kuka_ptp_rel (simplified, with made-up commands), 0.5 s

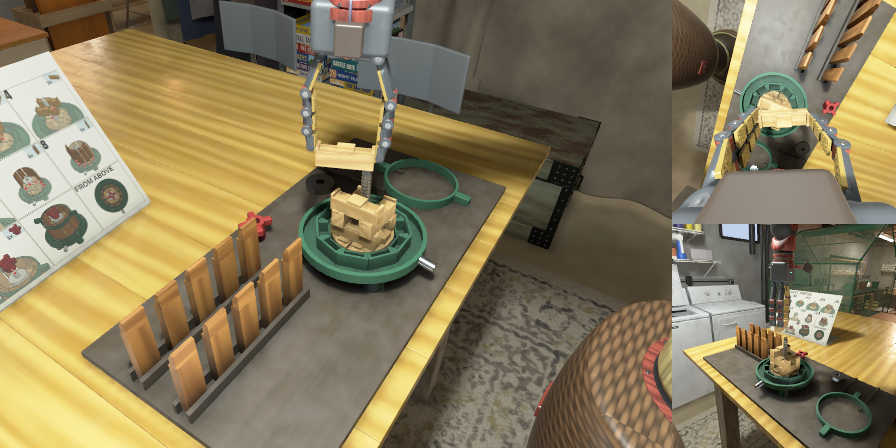R joints -10 1 22 92 1 64 -113, 551 94 239, 1 1 -100, 84 54 1, 80. Torso joints 275. Camera 196 548 558, 49 -60 -63, -76 -64 2

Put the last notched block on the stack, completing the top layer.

PTP_REL {A1 6.35, A2 -0.60, A3 2.48, A4 3.14, A5 0.08, A6 -4.70, A7 15.62}
GRIP(70.4)
